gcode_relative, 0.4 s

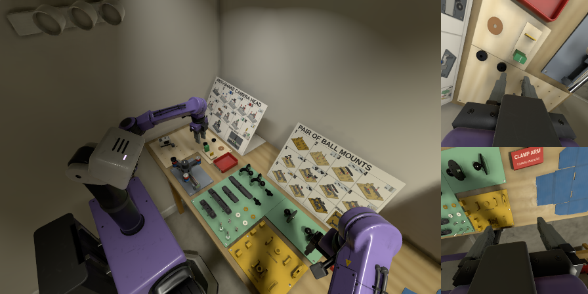R 401 -409 228, 0 0 -100, 0 -100 0, 94. L 502 350 76, -1 0 -100, -95 -31 1, 35. Base. Camera 102 -371 811, 42 57 -70, 79 -61 -2

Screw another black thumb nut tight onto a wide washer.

T2 G91 G1 X17.7 Y6.0 Z-26.3 A0.0 B0.0 C3.6 S34.9
